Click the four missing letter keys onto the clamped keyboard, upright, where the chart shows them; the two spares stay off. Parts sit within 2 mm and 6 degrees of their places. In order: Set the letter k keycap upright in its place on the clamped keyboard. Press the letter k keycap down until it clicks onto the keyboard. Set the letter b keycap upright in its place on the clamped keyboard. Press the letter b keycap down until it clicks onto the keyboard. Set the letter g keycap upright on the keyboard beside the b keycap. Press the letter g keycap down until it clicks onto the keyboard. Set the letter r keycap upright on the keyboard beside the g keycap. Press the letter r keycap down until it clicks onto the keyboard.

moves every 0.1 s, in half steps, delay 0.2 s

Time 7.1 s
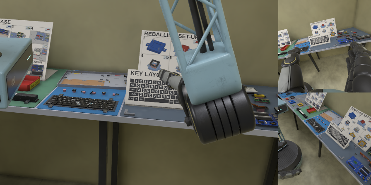C521 R539562419512521597595525482152t500408676i530590678m500590678r470590678e478444357

hold
Ri500503499r500503499
Ri500513494r500513494
Ri500520490r500520490
Ri500528482r500528482
Ri500522485r500522485
Ri500515489r500515489
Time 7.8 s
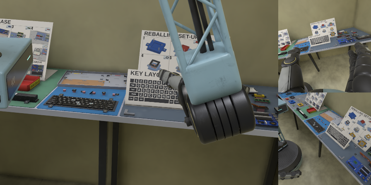C521 R539562419512521597595525482152t500408676i530609669m500590678r470609669e478444357

Ri500507494r500507494
hold
hold
R503500511496502501500t500504500m500497500
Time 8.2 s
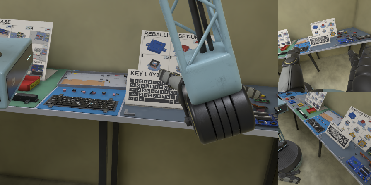C521 R539562419512521597595525482152t500407676i530622660m500590678r470622660e478444357

R506502525489504501500t500507500m500493500
R509502543480508502500t500510500m500490500
R514504555474512502500t500511500m500490500
R516504568470514503500t500510499m500490499
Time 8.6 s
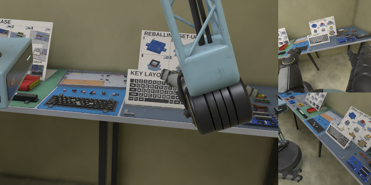C521 R541563424515528595594525478146t500414676i530620661m500583679r470620661e477440362

R518504575468516502500t500508499m500489499
R519504578466516501500t500506499m500489499
R518504580464518501500t500506500m500490500
R518506581464520501500t500507500m500490500
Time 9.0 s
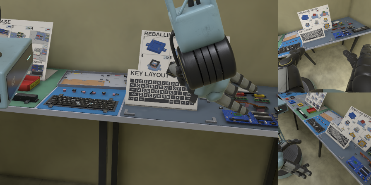C521 R545564439524549584591520463121t500425676i530620661m500569678r470620661e473428378

R518506581465522499500t500508500m500489500
R520506582465522497500t500508500m500488500
R520506580466522495500t500509500m500488500
R516504573470520496500t500509500m500494501
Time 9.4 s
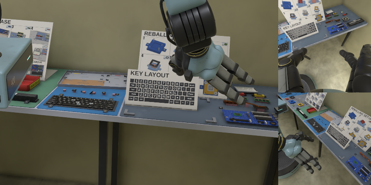C521 R550567456535567565584509446101t500432676i530620661m500557678r470620661e469419395

R512504559476516496500t500509500m500495500
R511504550482514496500t500509500m500496500
R512504546484514497500t500509500
R510502539486510498500t500509500
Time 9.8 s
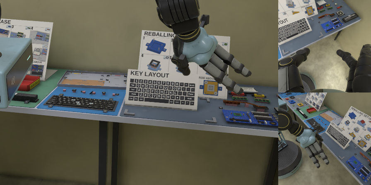C521 R553568469543577548577497436084t500442676i530620661m500549678r470620661e467416410

R508500532489508496500t500502500i500504496m500492500r500504496
R509502524490508497500i500505496m500499500r500505496
R508502526490508497500t500502500
R508502526490508497500t500504500i500504496m500497500r500504496
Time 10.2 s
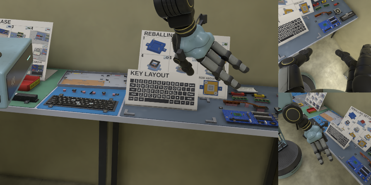C521 R555569476547580538572490432073t500447676i530620661m500543678r470620661e466415424

R508502526490508497500t500511499i500499500m500486498r500499500
R508502528492508498500t500502500i500503497m500502500r500503497
R514504536494508498500i500503497r500503497
R523508545496510499500i500503497r500503497
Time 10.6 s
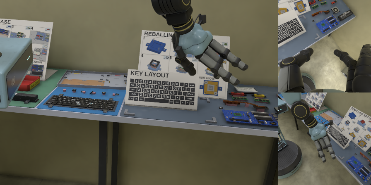C521 R556570481550581530568485429060t500454676i530618663m500537677r470618663e463415438

R529512554498512499500i500503497r500503497
R536512558500514500500i500506494r500506494
R552514565504514501500
R569518573510514503500e540544551
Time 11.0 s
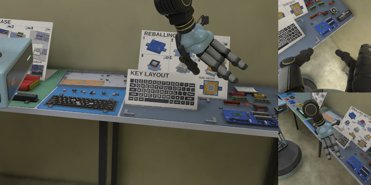C521 R562572492552582525562484423072t500451676i530617663m500546678r470617663e464419452

R578522578509514505500e549550543
R573522580502514507500
R562526581492518512500
R549532581482522517500e554568541
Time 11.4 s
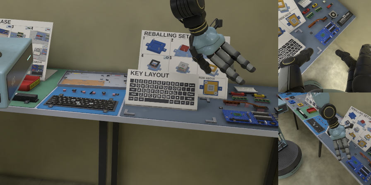C521 R578576508551583523554490417072t500451676i530619662m500546678r470619662e475429461

R539536580477524518500i500503497r500503497e557576544
R534534576475524517500e556584548
R530532569476522515500i500506495r500506495e553592549
R527532566477520513500e545600555
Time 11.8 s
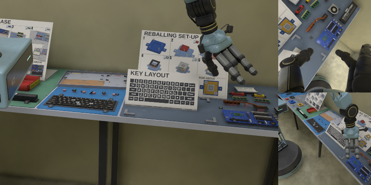C521 R587584524541591502541483411072t500451676i530618663m500546678r470618663e487445469

R523528558479518512500
R519524550482516509500e531596552
R517520539485512506500e527586538
R512516527488510505500e517570531
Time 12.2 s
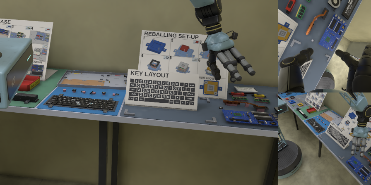C521 R591590537531593482531472409072t500451676i530624658m500546678r470624658e496467480

R506508515
hold
hold
hold
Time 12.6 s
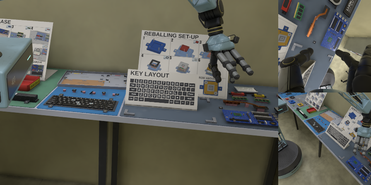C521 R593592540528593476527468409072t500451676i530624657m500546678r470624657e499476484

R502510494
R502522488
R504532482
R504538482
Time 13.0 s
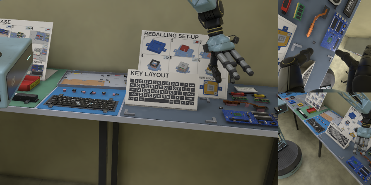C521 R593594539528593476528468409072t500451676i530624657m500546678r470625657e499477484

R504542480
R505544478
R506540481
R504534482
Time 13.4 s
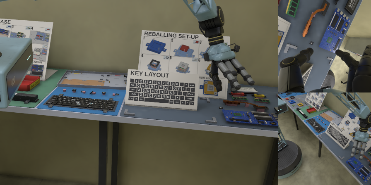C521 R594603535528593476528468409072t500451676i530624657m500546678r470625657e501480483

R502528486
R502522488
R502512494
hold
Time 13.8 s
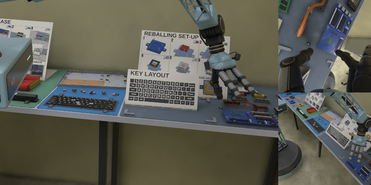C521 R595610532528593476528468409072t500451676i530624657m500546678r470625657e503483482

R500498500
hold
hold
R504502501
R508504502
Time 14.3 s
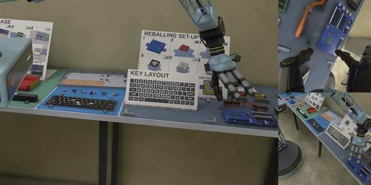C521 R595610532528593476528468409072t500451676i530624657m500546678r470625657e503483482

R510506503
R508508502
R507508504e498514512
R507508504e498514512
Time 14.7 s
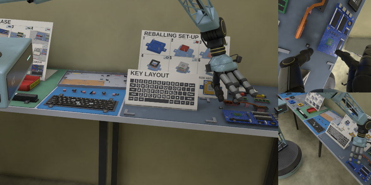C521 R597611532528593476528468409072t500451676i530624657m500546678r470625657e504486482

R509506505e500514506
R510506503e503514503
R508508502e503514503
R505508504e504512501
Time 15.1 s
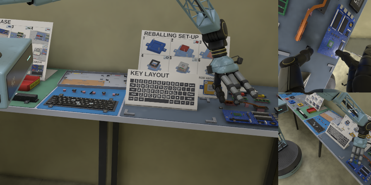C521 R599613533528593476528468409072t500451676i530624657m500546678r470625657e504489484

R504508501
R504506501
R502508501
R502508501
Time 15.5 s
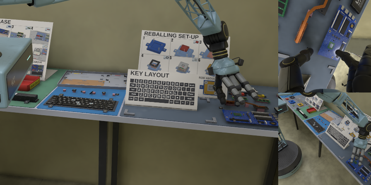C521 R600615534528593476528468409072t500451676i530624657m500546678r470625657e505491484

R500508500
R500506500
R500506500
R500504500
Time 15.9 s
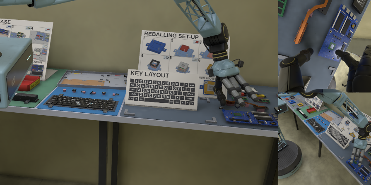C521 R600616534528593476528468409072t500451676i530624657m500546678r470625657e505492484

R500504500
R500504500
R501504498
R501504498
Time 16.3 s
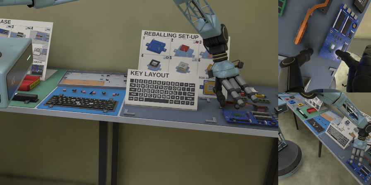C521 R600617534528593476528468409072t500451676i530624657m500546678r470625657e505493484

R500504500
R500500500
hold
hold
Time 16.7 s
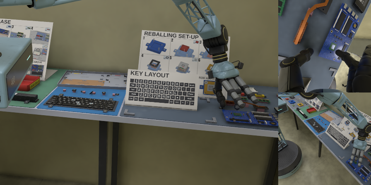C521 R600618534528593476528468409072t500451676i530624657m500546678r470625657e505493484

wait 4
R497502497
R491502495
R486504491501500503500
R483506488503502505500
R482506486503502505500
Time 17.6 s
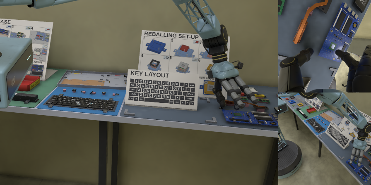C521 R599618533528593477528469409072t500451676i530624657m500546678r470625657e505492484

R482504486501500504500t500499500
R483504488501500504500
R485504489501500504500
R490504492
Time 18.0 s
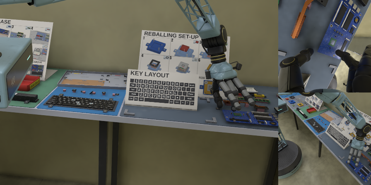C521 R595618531525594478528472408072t500452676i530624657m500546678r470625657e506488481

R495504496499500502500
hold
hold
R499492502502504501500t500501497m500498497
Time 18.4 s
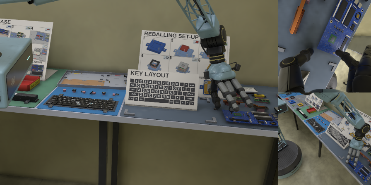C521 R593618530524595479528473408071t500452676i530624657m500546678r470625657e506487479

R497484503503508503500t500505492m500494492
R498488508506516506500t500509487m500491487e510506482
R496500511512522508500t500511484m500490485e521518473
R495510515515528511500t500511489m500491490e526530471
